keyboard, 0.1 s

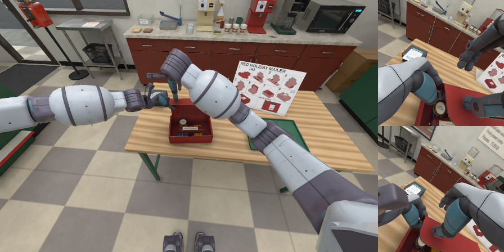R -66 439 570, 0 100 9, -1 -9 100, 61, tips 22 15 154, 30 96 155, 6 96 154. L -91 538 576, 79 61 6, 27 -25 -93, 2, tips 15 -44 152, 28 -60 150, 7 -72 154. Base. Head 0 52. Camera 715, 0 79 62, 100 0 0

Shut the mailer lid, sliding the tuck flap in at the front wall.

R> f5 s6 L> s4 i4 x2
